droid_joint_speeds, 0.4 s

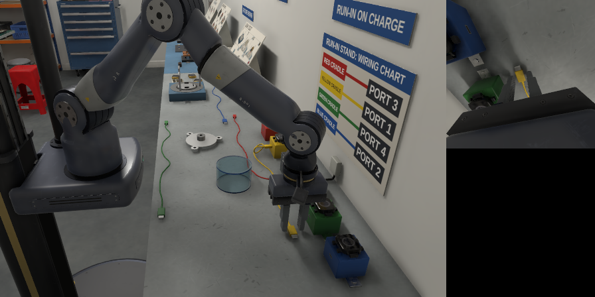R joints 31 55 67 0 59 59, 531 -287 874, 0 1 -100, -100 1 0, 27. Torso joints 508. Base. Camera 305 -850 1379, 11 87 -47, 99 -13 0

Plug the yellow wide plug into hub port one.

[0.00, 0.04, 0.01, 0.00, -0.05, 0.00, 0.76, 0.000, 0.000, 0.000, 0.000]
